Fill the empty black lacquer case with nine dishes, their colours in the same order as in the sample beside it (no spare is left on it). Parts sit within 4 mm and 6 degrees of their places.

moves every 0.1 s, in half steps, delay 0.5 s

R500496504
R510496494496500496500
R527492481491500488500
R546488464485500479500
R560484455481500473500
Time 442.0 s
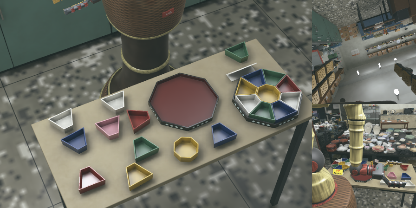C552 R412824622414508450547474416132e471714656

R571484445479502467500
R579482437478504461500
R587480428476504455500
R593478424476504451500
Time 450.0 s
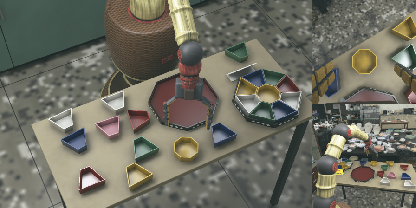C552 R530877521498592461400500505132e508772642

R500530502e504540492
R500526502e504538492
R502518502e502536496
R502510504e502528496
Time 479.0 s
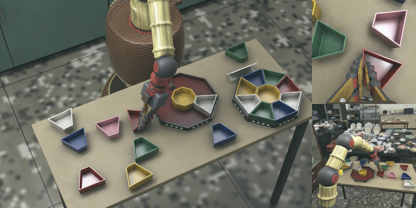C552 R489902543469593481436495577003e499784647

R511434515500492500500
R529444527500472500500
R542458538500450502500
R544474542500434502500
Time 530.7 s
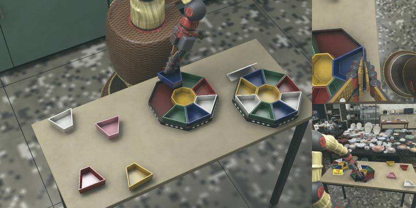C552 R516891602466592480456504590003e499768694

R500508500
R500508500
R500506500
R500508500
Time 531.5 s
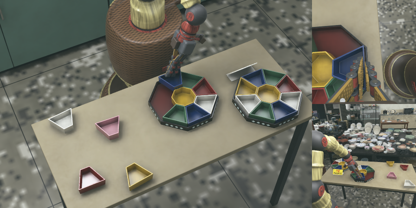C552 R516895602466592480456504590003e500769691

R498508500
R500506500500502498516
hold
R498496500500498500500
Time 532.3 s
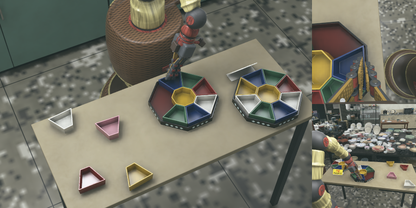C552 R516899602467592480457504590003e502770689

R498498502
R502490504
R510466508
R514446507
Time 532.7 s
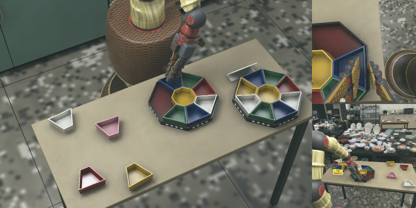C552 R516899601467592479455504589022e502770689

R510440492500496500500
R500448464500486500500
R483460427502470502500
R470472401502454502500
R463484388502440502500
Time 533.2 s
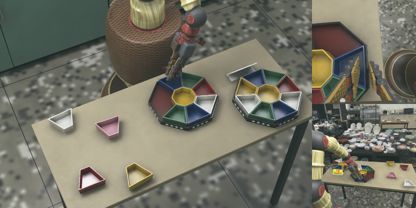C552 R517897602466592479455504589022e501770690

R461490388500432502500
R459494390500430504500
R459496390500430504500
R461496390498432504500
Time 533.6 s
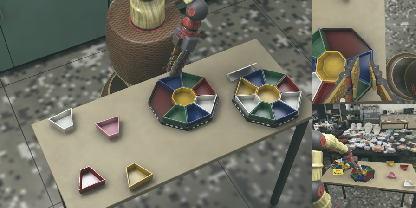C552 R517886592469592475443503582022e500768690

R463496394498432504500
R463496398498434504500
R464496400498434504500
R463496396496434502500
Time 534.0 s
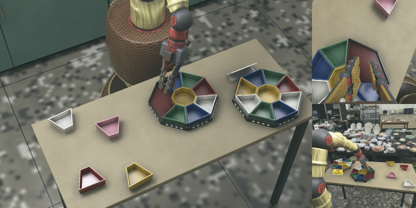C552 R509885569482592466412501547022e498769680

R463496394496432502500
R461498392496430504500
R463498392496430504500
R467500394496432504500
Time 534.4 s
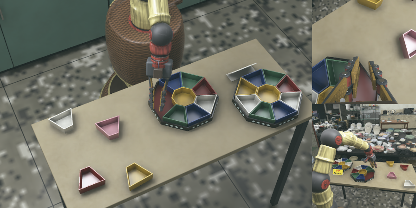C552 R501885548498592462400499502022e494773665

R469504396496434504500
R474516401496446502500
R480528407496462500500
R491532436496478500500
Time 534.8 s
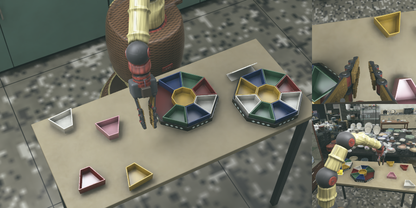C552 R493885525515592464411497455022e487783645

R502526466
R506510492
R504500502
hold
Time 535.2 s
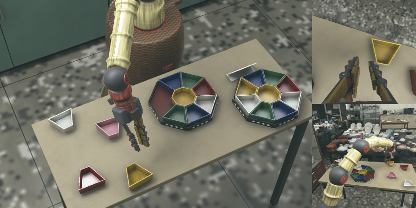C552 R487887506527592472435496424022e482797627

hold
hold
hold
R502494504
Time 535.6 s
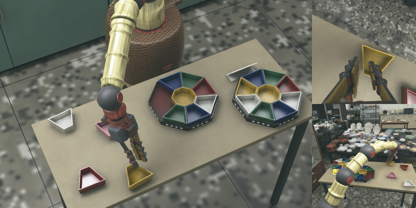C552 R486893496530592474443495418022e479808618

R504494506
hold
hold
hold
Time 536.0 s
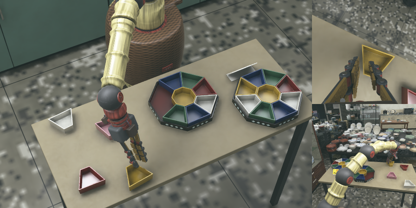C552 R486893496530592473442495419022e479808618

hold
R502498500
R504502500
R506506500500500502500
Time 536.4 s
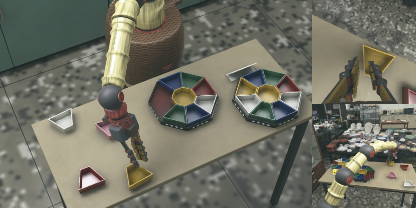C552 R486893497530592473442495419022e480808618

R506508500
R504508500
R504508500
R504506498
R504506498
R504506498
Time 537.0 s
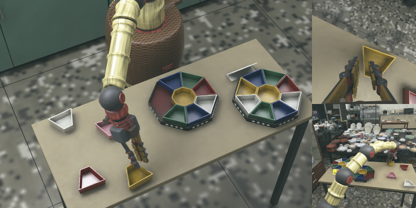C552 R487894496529592473442494419022e480809618

R504506500
R504504500
R504504500500498500500
R504506498
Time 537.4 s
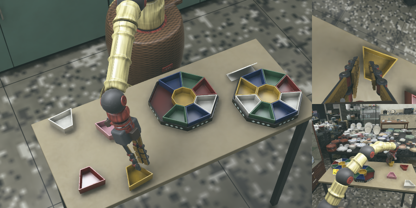C552 R488896495529592473442495419022e481810617

R504506498
R504508500
R504506500
R504506500
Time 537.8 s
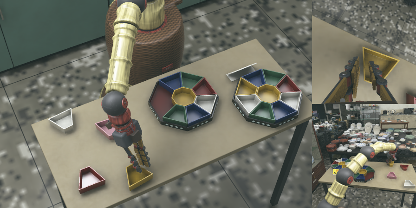C552 R489899495529592473442495419022e481811616

R504506500
R504502502
hold
hold
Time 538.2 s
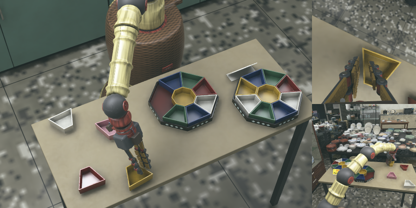C552 R489901494529592474443495418022e481813615

R500496504500500500478
R500496502
hold
hold
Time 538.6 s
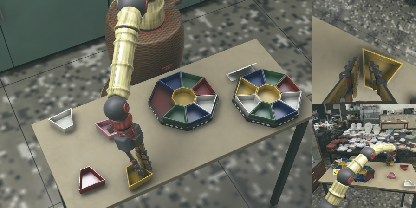C552 R490903493529592474443495418022e481814614

hold
hold
hold
hold
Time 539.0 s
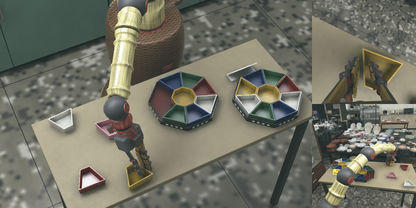C552 R490902493529592474443495418022e481814614

hold
hold
hold
hold
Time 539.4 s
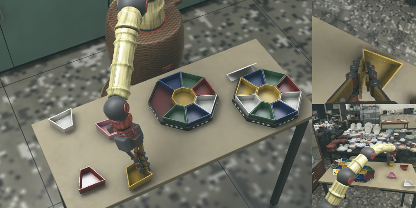C552 R490902493529592474443495418004e481814614

R500474504
R502452506
R502432510498502500500
R505432522500506500500
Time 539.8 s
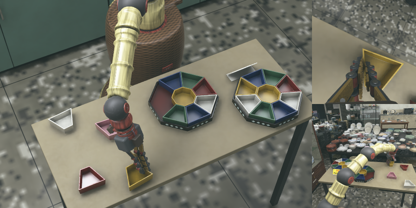C552 R490903493529592474443495418003e481814614

R510442544500522500500
R513454567500542500500
R516468579500558502500
R517478577502568502500
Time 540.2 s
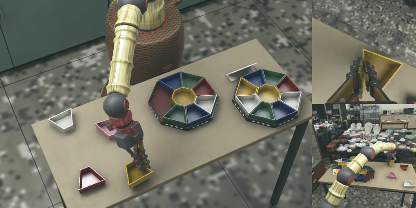C552 R490897494529592474443495418003e481812615

R515490573502572500500
R513496571502574500500
R513494573502574500500
R515494575502576500500
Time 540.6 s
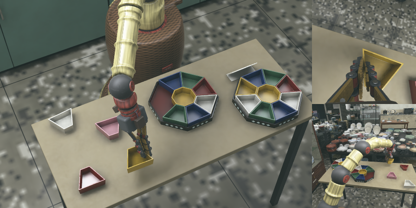C552 R492886505521592466423494436003e486794630

R515494575500576500500
R515496575500574500500
R515496575502574500500
R513496575502576500500
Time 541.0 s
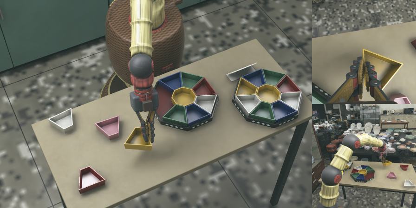C552 R495886518504592461403494477003e491785642

R515498575502576500500
R515496575502576500500
R515498577502576502500
R515498577502576502500
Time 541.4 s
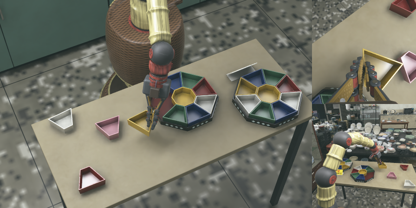C552 R498885533484592464404495529003e498779653

R515500577502576500500
R516502579502574500500
R516508579502560500500
R517512573502542500500
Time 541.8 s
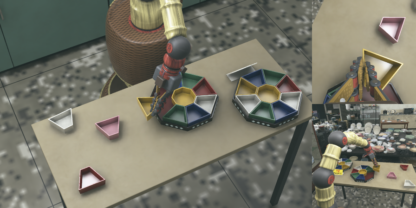C552 R502885548468592478432495573003e502777657

R510514552502524500500
R505512528
R502508510
hold
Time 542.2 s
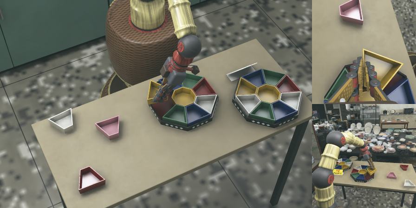C552 R505887566460592498482494598003e506777659

hold
hold
hold
hold
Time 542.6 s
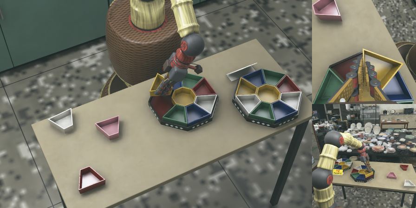C552 R507889573460592503492494599003e507777660

hold
hold
R498496500
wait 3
R500498504
R498502504
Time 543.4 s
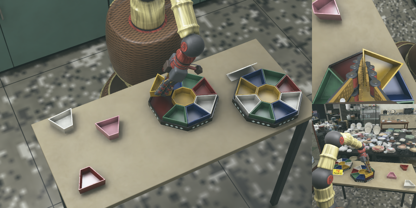C552 R507890572460592503492494599003e507777660

R496506506502502500500
R498508504
R500508504
R502508502
R502508504
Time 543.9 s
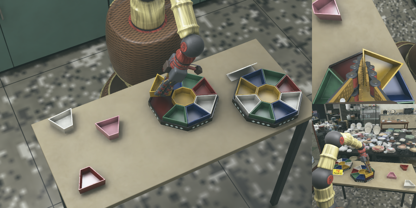C552 R507890573460592503492494599003e507777660

R504508502
R504508502
R504508502
R502508504
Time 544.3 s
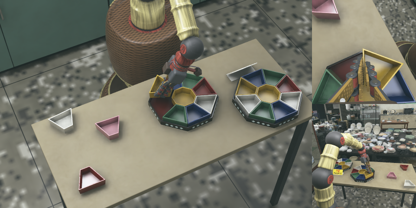C552 R507893573460592504493493599003e507778659

R500508504
R500508502
R500508500
R500508500
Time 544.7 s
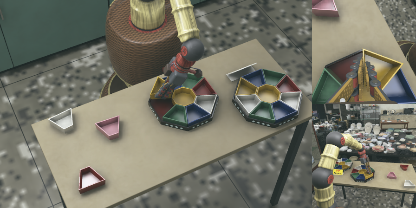C552 R507895573460592504493493599003e507779658

R500508502
R500508502
R500508502
R500506502500500498516
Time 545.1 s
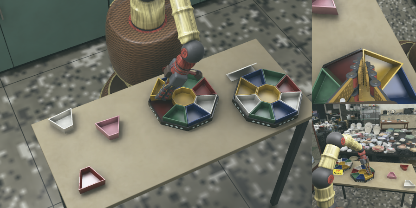C552 R507897573460592504493493599003e508780657

hold
R500498502500500500500
hold
hold
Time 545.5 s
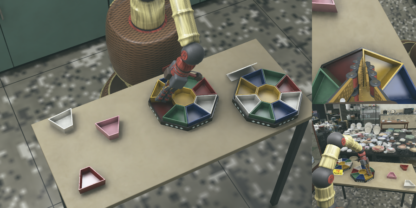C552 R507900573460592504493493599003e508780656

hold
hold
hold
hold
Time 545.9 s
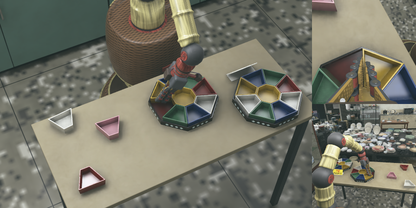C552 R508901573460592504493492599008e508781656

hold
R510470502
R520446501
R518432499
R500440498500498500500
R462450492500496500500
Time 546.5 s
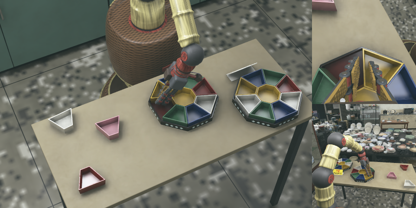C552 R508901573461592504493492599022e508781656

R424460489498492500500
R395474485496486500500
R381484485496482500500
R375492484494480500500
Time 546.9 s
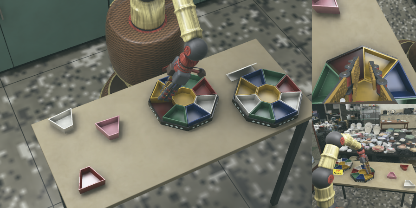C552 R511891573461592504493493599022e508778659

R375496484494480500500
R375496484494480500500
R377496484494480500500
R377496484494480500500
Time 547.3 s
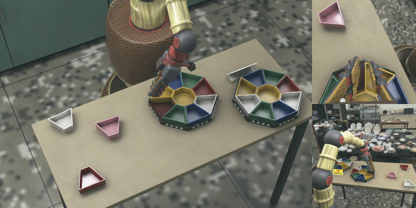C552 R494884570461592499485495599022e500775664

R376496486494480500500
R374498486496480500500
R377498484496480500500
R377502482494480500500
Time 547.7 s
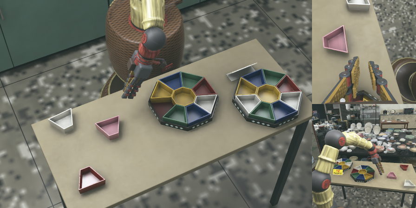C552 R472884567463593492473498596022e494773667

R379506483494480500500
R387518483496484500500
R401530482498488500500
R435534483498494500500
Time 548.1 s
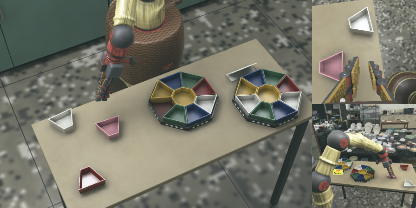C552 R443884564467593483458502591022e483773668

R466528488
R490514496
hold
hold
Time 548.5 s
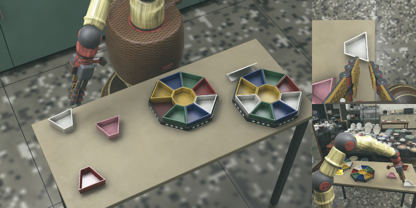C552 R422886561471593477448505585022e476775665

hold
R500500502
R500504500
R498506498
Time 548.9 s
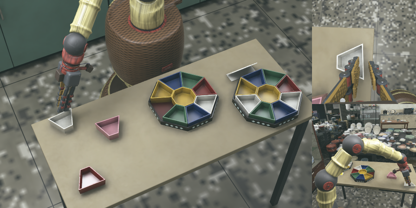C552 R412892558472593476446505584022e470779660

R498506498
R498506498
R498506500
R498506500
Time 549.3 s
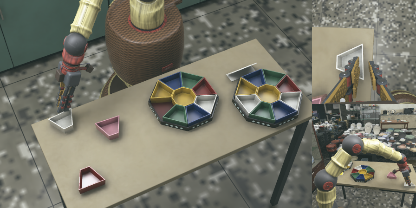C552 R412893558471593476446505584022e470779660

R500506500
R500506498498500502500
R498506498
R498506500
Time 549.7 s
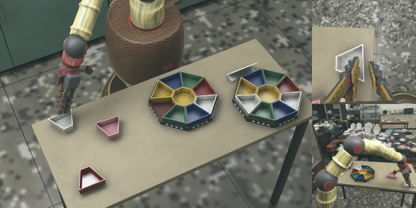C552 R412895557471593476446505584022e470780658

R498506500
R498506500
R498506500
R498506500
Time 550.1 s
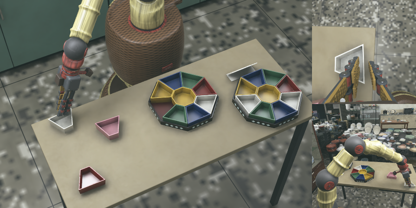C552 R411897556471592475446505584022e469781657

R498506500
hold
hold
R500496504500500500478
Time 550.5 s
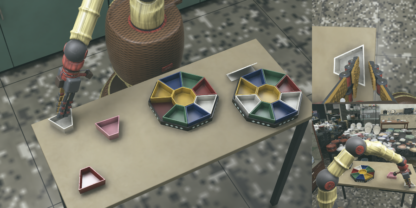C552 R411899556471592475446506584022e469782656

hold
hold
hold
hold
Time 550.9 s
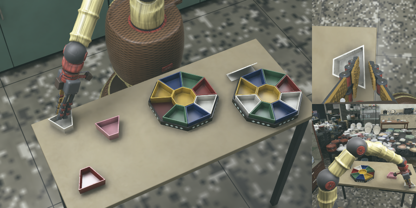C552 R410900555471592475446505584022e468782655

hold
hold
hold
hold
hold
